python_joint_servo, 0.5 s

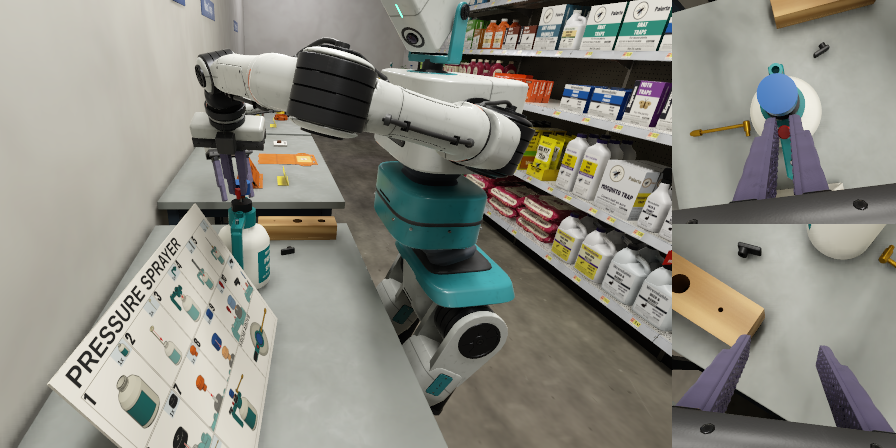R joints 85 55 -94 70 -63 86 -102, 487 -319 128, -18 43 -89, 92 40 0, 70. L joints 105 25 -97 91 -63 69 -35, 462 -14 259, -5 -41 -91, -99 12 0, 12. Torso joints 338. Base. Camera 399 787 536, -17 -90 -41, -98 16 6
right.servo_j([1.480, 0.963, -1.643, 1.218, -1.092, 1.502, -1.776])
right.gripper.move(0.070)
left.servo_j([1.830, 0.442, -1.690, 1.593, -1.105, 1.199, -0.605])
left.gripper.move(0.012)
torso.move(0.338)
base.move(0.000, 0.000, 0.000)

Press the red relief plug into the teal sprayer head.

left.servo_j([1.801, 0.441, -1.705, 1.598, -1.126, 1.178, -0.607])
left.gripper.move(0.000)
